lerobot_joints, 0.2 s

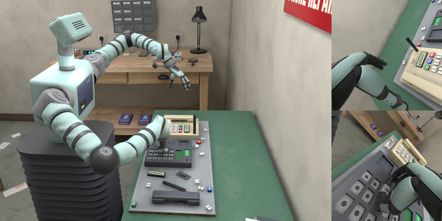R joints 59 49 -59 105 106 -68 -11, 429 -64 39, -2 0 -100, 3 100 0, 8, tips 14 24 91, 15 52 92, 6 38 53. L joints 93 89 -81 118 101 -58 46, 492 253 216, 0 0 -100, -91 42 0, 81, tips 13 10 103, 18 -89 104, 3 -90 105. Torso joints 259. Base. Camera 578 -1141 756, -10 90 -43, 99 10 -3
{"right_j1.pos": 58.8, "right_j2.pos": 48.6, "right_j3.pos": -58.8, "right_j4.pos": 104.7, "right_j5.pos": 106.1, "right_j6.pos": -67.8, "right_j7.pos": -11.4, "right_grip.pos": 10, "right_thumb_x.pos": 14.3, "right_thumb_y.pos": 24.2, "right_thumb_z.pos": 90.7, "right_index_x.pos": 15.0, "right_index_y.pos": 52.1, "right_index_z.pos": 92.2, "right_middle_x.pos": 5.6, "right_middle_y.pos": 38.0, "right_middle_z.pos": 53.1, "left_j1.pos": 92.8, "left_j2.pos": 89.3, "left_j3.pos": -81.0, "left_j4.pos": 118.0, "left_j5.pos": 100.8, "left_j6.pos": -57.8, "left_j7.pos": 45.9, "left_grip.pos": 100, "left_thumb_x.pos": 12.7, "left_thumb_y.pos": 10.3, "left_thumb_z.pos": 103.3, "left_index_x.pos": 17.8, "left_index_y.pos": -89.0, "left_index_z.pos": 104.3, "left_middle_x.pos": 3.5, "left_middle_y.pos": -89.5, "left_middle_z.pos": 105.2, "t1.pos": 258.8, "forward.pos": 0.0, "left.pos": 0.0, "turn_left.pos": 0.0}

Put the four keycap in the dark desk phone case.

{"right_j1.pos": 58.8, "right_j2.pos": 48.5, "right_j3.pos": -58.8, "right_j4.pos": 104.7, "right_j5.pos": 106.1, "right_j6.pos": -67.8, "right_j7.pos": -11.4, "right_grip.pos": 11, "right_thumb_x.pos": 14.3, "right_thumb_y.pos": 22.7, "right_thumb_z.pos": 90.6, "right_index_x.pos": 16.9, "right_index_y.pos": 52.6, "right_index_z.pos": 92.2, "right_middle_x.pos": 5.7, "right_middle_y.pos": 38.0, "right_middle_z.pos": 53.2, "left_j1.pos": 92.8, "left_j2.pos": 89.3, "left_j3.pos": -81.0, "left_j4.pos": 118.0, "left_j5.pos": 100.8, "left_j6.pos": -57.8, "left_j7.pos": 45.9, "left_grip.pos": 100, "left_thumb_x.pos": 12.7, "left_thumb_y.pos": 10.3, "left_thumb_z.pos": 103.3, "left_index_x.pos": 17.8, "left_index_y.pos": -89.0, "left_index_z.pos": 104.3, "left_middle_x.pos": 3.5, "left_middle_y.pos": -89.5, "left_middle_z.pos": 105.2, "t1.pos": 258.8, "forward.pos": 0.2, "left.pos": 0.1, "turn_left.pos": 0.0}
